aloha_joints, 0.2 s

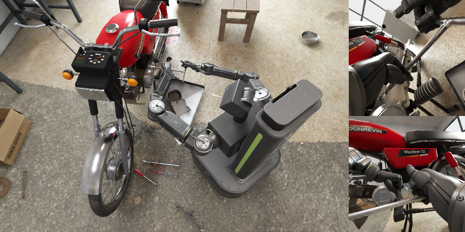R joints 50 36 -56 84 3 12 103, 643 -50 361, 26 93 -27, 77 -3 63, 0, tips 46 84 66, 20 39 47, 5 38 46, -15 29 44, -25 36 44. L joints 98 21 -107 74 59 -30 30, 704 18 340, 42 1 -91, -68 67 -31, 0, tips 9 -44 101, 17 -29 98, 5 -39 52, -9 -36 47, -19 -35 43. Torso joints 37. Base. Camera -214 489 1551, 42 -22 -88, -57 -82 -7
[1.706, 0.367, -1.862, 1.289, 1.038, -0.519, 0.521, 0.00, 0.009, -0.044, 0.101, 0.017, -0.029, 0.098, 0.005, -0.039, 0.052, -0.009, -0.036, 0.047, -0.019, -0.035, 0.043, 0.872, 0.631, -0.980, 1.468, 0.047, 0.202, 1.805, 0.00, 0.046, 0.084, 0.066, 0.020, 0.039, 0.047, 0.005, 0.038, 0.046, -0.015, 0.029, 0.044, -0.025, 0.036, 0.044, 0.037, 0.000, 0.000, 0.000]

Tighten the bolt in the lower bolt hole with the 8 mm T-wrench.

[1.735, 0.373, -1.858, 1.288, 1.106, -0.523, 0.475, 0.00, 0.020, -0.080, 0.070, 0.024, -0.001, 0.069, 0.005, -0.038, 0.053, -0.009, -0.036, 0.047, -0.018, -0.035, 0.043, 0.813, 0.597, -0.944, 1.449, 0.169, 0.224, 1.925, 0.00, 0.046, 0.083, 0.065, 0.020, 0.041, 0.046, 0.005, 0.041, 0.044, -0.011, 0.038, 0.038, -0.025, 0.039, 0.043, 0.037, 0.000, 0.000, 0.000]
